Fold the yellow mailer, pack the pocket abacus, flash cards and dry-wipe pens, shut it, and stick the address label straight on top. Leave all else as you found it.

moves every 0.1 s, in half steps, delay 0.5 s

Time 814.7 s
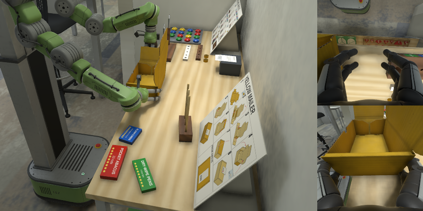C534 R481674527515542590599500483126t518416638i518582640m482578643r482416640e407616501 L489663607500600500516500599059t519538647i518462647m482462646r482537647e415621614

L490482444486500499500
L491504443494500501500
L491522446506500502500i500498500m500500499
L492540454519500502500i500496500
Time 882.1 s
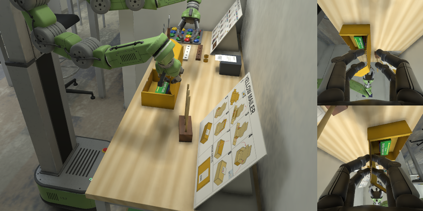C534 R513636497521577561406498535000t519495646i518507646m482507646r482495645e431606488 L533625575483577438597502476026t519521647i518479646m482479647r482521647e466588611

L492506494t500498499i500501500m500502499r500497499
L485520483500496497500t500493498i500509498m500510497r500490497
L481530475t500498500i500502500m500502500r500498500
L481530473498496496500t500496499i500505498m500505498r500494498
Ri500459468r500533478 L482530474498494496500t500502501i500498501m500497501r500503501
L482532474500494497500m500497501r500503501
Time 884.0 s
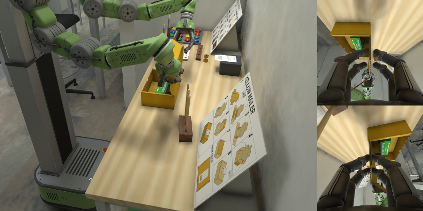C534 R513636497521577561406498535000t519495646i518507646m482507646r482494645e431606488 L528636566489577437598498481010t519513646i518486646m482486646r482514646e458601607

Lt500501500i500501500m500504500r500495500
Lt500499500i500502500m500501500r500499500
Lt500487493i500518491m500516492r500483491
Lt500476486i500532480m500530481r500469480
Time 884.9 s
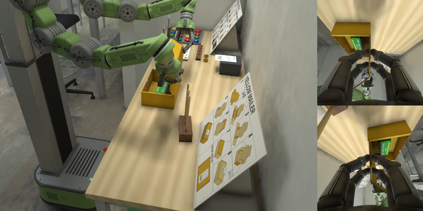C534 R513636497521577561406498535000t519495646i518507646m482507646r482495645e431606488 L528636566489577437598498481000t519506646i518492647m482492646r482506646e458601607

hold
R492498501500510497500 L493498502500486500500
R485500503498526493500 L485500503500466500500
R478498506498540493500 L476500502497452500500
R476498509499546494500 L472498501497448500500
R480498510501548498500 L476498499499448502500
R486498512503548500500 L478500496499448502500
R487500513501548498500 L480500493497448500500
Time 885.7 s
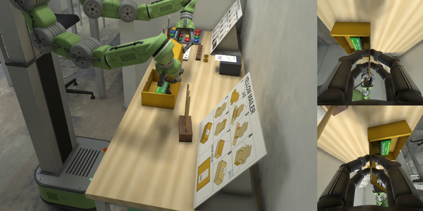C534 R513636497525576559408499539000t518495646i518507646m482507646r482494645e426610490 L528636566494577436599498488000t519505646i518492646m482493645r482505646e453604607

R488500516501546498500 L479500491497450500500
R488498516503546500500 L480500490497450500500
R488498519503548500500 L481500488497448500500
R490498520501548498500 L481500485498448499500
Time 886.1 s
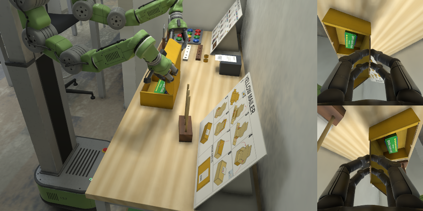C534 R509635498545576547426502567000t518495646i518507646m482507646r482494646e414618497 L523636566517576438597498524000t519505646i518493646m482493646r482505646e438614606

R491498518501548498500 L482500484498448499500
R494498521501546498500 L485498483497448500500
R497498520501546498500 L488498483497448500500
R497500520501546498500 L490498480498448499500
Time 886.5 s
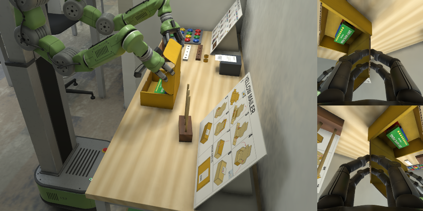C534 R507636501559576528456501590000t518495646i518507646m482507646r482494646e404623503 L520636565541576450578499562000t519505646i518493646m482493646r482505646e424620604

R497500520503548500500 L490500477498450499500
R500498520503548500500 L491500478498450499500
R501498521501546498500 L493500480497448500500
R494504518499534492500 L487504485496462492500
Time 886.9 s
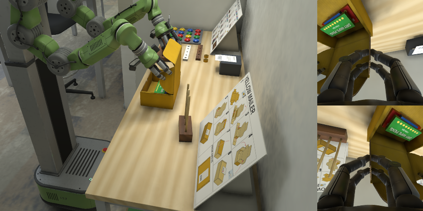C534 R506636504565575509485501599000t518495646i518507646m482507646r482494646e398625508 L517636562555576465554499584000t519505646i518493646m482493645r482505646e415622602

R482510514497516480500 L476510495495482481500
R470514510496504472500 L470514503493496472500
R467516507496500469500 L466516504494500468500
R468520508494498468500 L466518504494502468500
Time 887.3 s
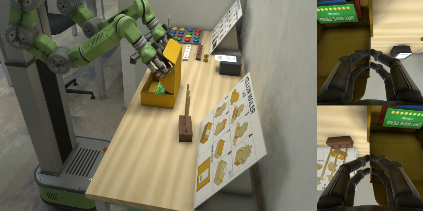C534 R506636507565575487520500598000t518495646i518507646m482507646r482494646e398625512 L516636559565575488519499598000t519505646i518493646m482493645r482505646e414622598

R472522507493498470500 L472522504494502468500
R475526506493500470500 L475524503494502468500
R476528505494500468500 L476526505494500468500
R476528505494498468500 L476526505494500468500
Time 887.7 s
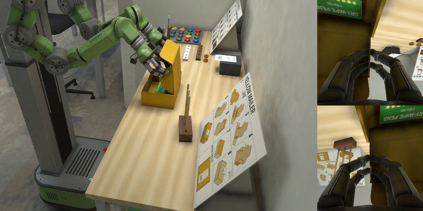C534 R503637509573565478531498595000t518495646i518507646m482506646r482494646e386629511 L513638558576565494506502600000t519505646i518493646m482493645r482505646e404627603

R476528505493498470500 L478528503494500468500
R478530503494500468500 L478528503494500468500
R479532504494500468500 L480530503494502468500
R482532504494500468500 L483532502494502468500
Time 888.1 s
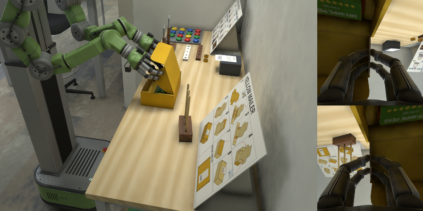C534 R497642510587543475531495595000t518495646i518507646m482506646r482494646e371633508 L507642560590544491507505600000t519505646i518493646m482493646r482505646e392631612

R485534503493500470500 L485532503494500468500
R489526504495498476500 L489524501497500475500
R495514504497498488500
R499504502 L498502499
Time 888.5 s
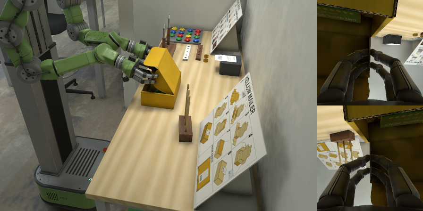C534 R494646511593525474529493595000t518495646i518507646m482506646r482494646e361635504 L503646560596525490508507599000t519505646i518493646m482493645r482505646e385634619

hold
hold
L499498502t500479488i500531481m500529482r500471481
L501498506t500493496i500512495m500511495r500489495
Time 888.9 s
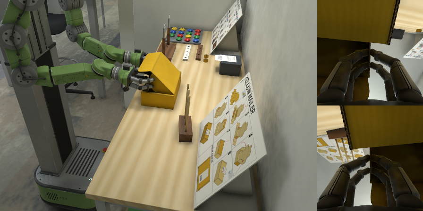C534 R491651512596506474527491596000t518495646i518507646m482506646r482494646e359637502 L500651561599506489510509599000t519505646i518493646m482493645r482505646e384637621

L501498508t500501500i500499500m500499500r500501500
Rt501530479r499533479 L501498508t500501500
Lt500500499i500498500m500499500r500501500
L498498503t500501499i500498500m500499499r500502500
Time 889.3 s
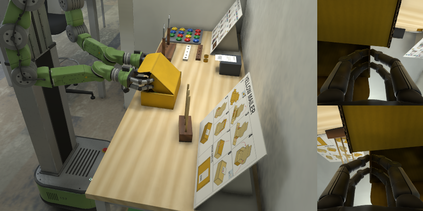C534 R491651512596505474527491596000t518495646i518507646m482506646r482494646e359637502 L500651561599506489511509599000t519505646i518492646m482493646r482506646e384637621

L476498505t500505499i500495500m500496499r500506500
L454498508t500512500i500489500m500488500r500512500
L443498515500496500500t500518499i500485500m500484500r500516500
L448496525498492499500t500519500i500482501m500482501r500518501
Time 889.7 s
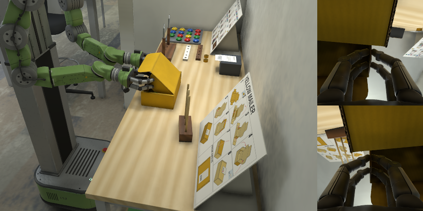C534 R491651512596505474527491596000t519495646i518507646m482506646r482494646e359637503 L500651562599506489511509599001t519508647i518491646m482490646r482507646e383636621

L466496547498482499500i500486500m500487500r500515500
L485498569500474500500t500505501m500493501
L495500579500468500500
L497498576499470504500m500499500r500502500
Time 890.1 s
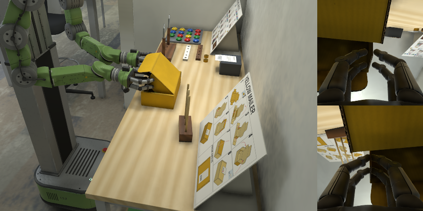C534 R491651512596505474527491596000t519495646i518507646m482506646r482494646e359637503 L493651564599506490510509599024t519521646i518481646m482480646r482518646e380635627

L498478546490488523500
L496456515480508543500
L495446496475518552500
L496444489475520552500
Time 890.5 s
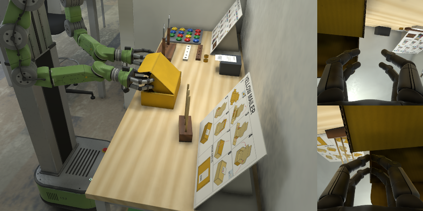C534 R491651512596505474527492596000t519495646i518507646m482506646r482494646e359637503 L488650577600506506494509599049t519533647i518468646m482467647r482532646e378633632

L498446483472516549500e497490442
L499450474468510548500e530506435
Re500498500 L499458459466494544500e568504444
L499464449466474542500
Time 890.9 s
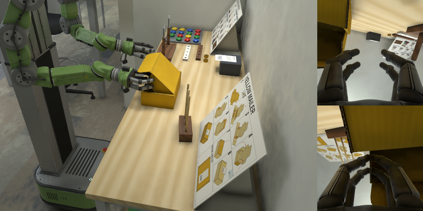C534 R491651512596505474527492596000t519495646i518507646m482506646r482494646e359637503 L487644582595532503491518598050t519533647i518467646m482467646r482533646e371628632

L499470442465460539500
L501472440465454539500
L501472440466454537500
L501470443466456537500
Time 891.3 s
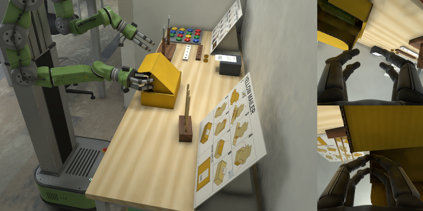C534 R491651512596505474527492596000t519495646i518507646m482506646r482494646e359637503 L486634577579560488487536592050t519533647i518467646m482467646r482533646e376626620

L504474442468456536500
L507482438472458534500
Re500502500 L514496433477460533500e565456444
Re500504500 L519508432484462531500e568464441
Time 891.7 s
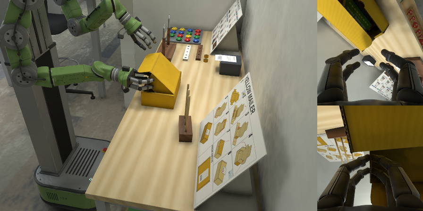C534 R491651512596505473527492596000t519495646i518507646m482506646r482494646e359637503 L486628563561579493445549568050t519533647i518467646m482467646r482533646e395622609

L525514431488464529500e569470439
L524514433489466527500
L515510454491476518500
hold
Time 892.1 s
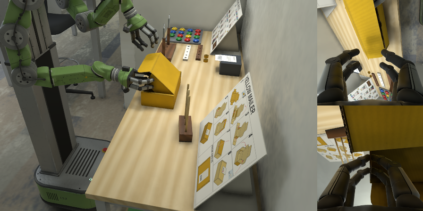C534 R491651512596505473527492596000t519495646i518507646m482506646r482494646e359637503 L487626552545589493420543542050t519533647i518467646m482467646r482533646e410612597

L498502499
hold
Rt499526483i500464475m500468478r500528484
R498500499t500512494i500483492m500485493r500513495 L498506503
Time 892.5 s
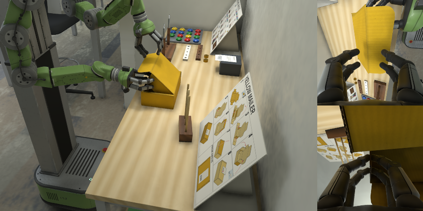C534 R491651512596505474527492596000t519495646i518507646m482506646r482494646e359637502 L491628539529596495406529519050t519533647i518467646m482467646r482533646e422604586

R498500496t500499500i500500501m500500501r500500501 L498512503500500503500
R498500493i500501500m500501500r500499500 L499516504
R496500492t500499499i500502499m500501499r500498499 L499516504500502503500
Rt500500499i500502499m500500499r500498499 L499518504500502503500
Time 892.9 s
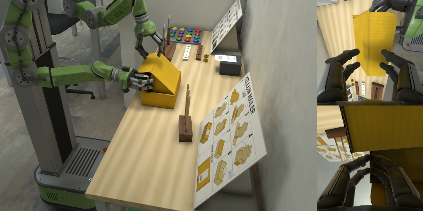C534 R491651512596505474527492596000t519495646i518507646m482506646r482494646e359637503 L491629538529596494406529518050t519533647i518467646m482467646r482533646e422605586

Rt500497499i500504500m500502499r500495500 L498518503502502504500
R481498505t500491499i500510500m500509499r500490500 L496518505502502504500
R457496510t500483499i500514500m500516499r500485500 L496516505500502503500
R441494508500502500500t500482500i500518500m500519500r500482500 L496512505499500502500
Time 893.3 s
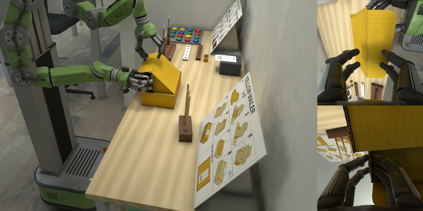C534 R491651510596505474527491596002t519491647i518508647m482510647r482493646e358637503 L491632539527596495406527519050t519533647i518467646m482467646r482533646e422606587

R439492501501506498500t500483501i500519501m500521500r500481501
R448492475501516498500m500519500
R460496450501526498500i500507500m500514499 Lr500502501
R467496432501530498500m500508500
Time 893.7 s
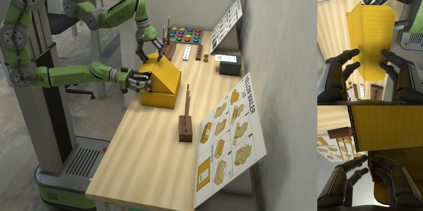C534 R487651511596506474527491596021t519481646i518517646m482518646r482483646e355636501 L491636539524597495405524520050t519533647i518467646m482467646r482532646e422607587

R469496428502530501500m500501500 Lt500500499
R493494444504516518500m500498501
R523492470509494537500m500493501 Lr500502501
R541486486512480547500m500492501 Lr500502501
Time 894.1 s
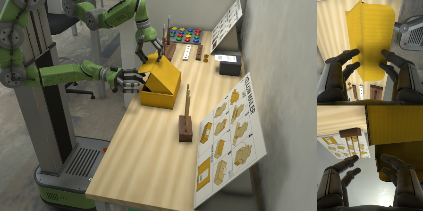C534 R476651506593506463537492593055t519465647i518535647m482543646r482465647e350634495 L490636540523597495405524520049t519533647i518467646m482467646r482532646e422607587

R544480491514476548500 Lt500500501
R546478492514476548500
R549482492514474551500
R552486495514474551500
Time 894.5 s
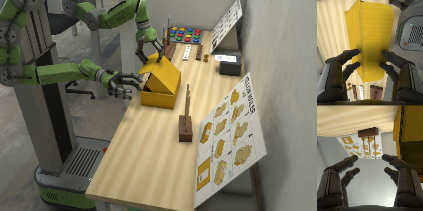C534 R475650494587519455547495588056t519464647i518536647m482543646r482464647e347632500 L491637540523597495405524520049t519533646i518467646m482467646r482533647e422607588

R554488496517474551500
R561492496521478551500 Lr500499499
R571496496524486554500
R576498496525490552500
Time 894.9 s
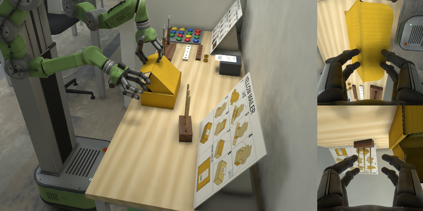C534 R484648492581552472533500594056t519464647i518536647m482537647r482464647e359632510 L491636540524597495405524520049t519533647i518467646m482467646r482534647e422607588

R576500496525492552500 Lr500499500
R574504506524492548500
R571508522522494544500 Lr500498500
R564510544516496535500
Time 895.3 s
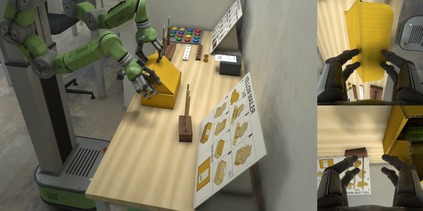C534 R497647491560580492519495598056t519464647i518536647m482537647r482464647e390628508 L491636540524597495405524520049t519533647i518467646m482467646r482534647e422607588

R559512565511498526500
R554516577509498522500
R555518580507500520500
R545526570505500516500
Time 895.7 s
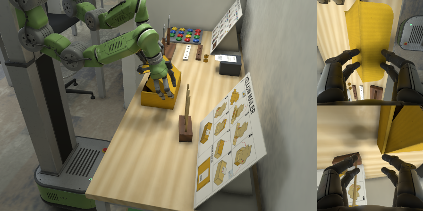C534 R515649493525596512517483597056t519464647i518536647m482537647r482464647e423612501 L491637540524597495405524520049t519533647i518467646m482467646r482534647e421607588

R527536556505500514500
R505546536
R488548519
R478542509
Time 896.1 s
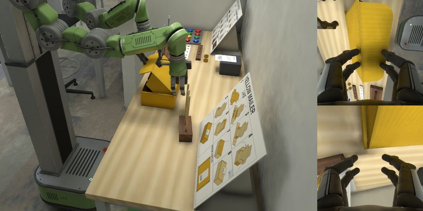C534 R525652507511598518519480596056t519464647i518536647m482537647r482464647e442599504 L491636540524597495405524520049t519533647i518467646m482467646r482532646e421607588

R479524504
R485512503
hold
hold
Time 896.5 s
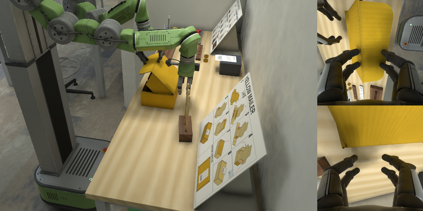C534 R528660515504598520520479596056t519464647i518536647m482537647r482464647e448596507 L491637540524597495405524520049t519533647i518467646m482467646r482533646e421607588

Lr500501501
hold
Re507480498
R497500498
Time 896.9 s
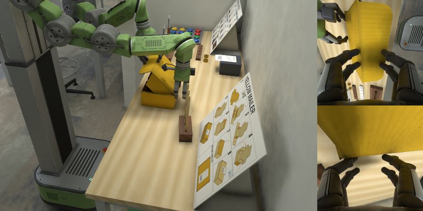C534 R525664516505598520520479596056t519464647i518536647m482537647r482464647e445600507 L491636540524597495405524520049t519533647i518467646m482467646r482532646e421607588

Re507484498
Lr500501500
hold
hold
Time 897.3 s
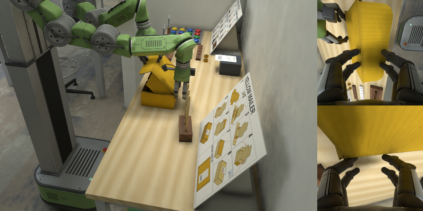C534 R526664516505598520520479596056t519464647i518536647m482537647r482464647e445599507 L491636540524597495405524520049t519533647i518467646m482467646r482533647e421607588

R499498504 L506502499
R501498506500498500500 L514508498500498500500
L514516498500498497500r500500499
L508524499
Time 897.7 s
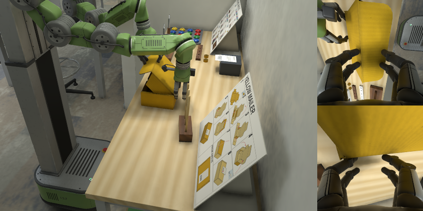C534 R525664515505598520520479596056t519464647i518536647m482537647r482464647e445598507 L491637540524597495405524520049t519533647i518467646m482467646r482533647e421607588

L503526500498500493500r500498499
L503526500497500490500r500498500
L503528500499500489500
L506528499499500492500r500498500
L508530499499500494500t500500499r500498500
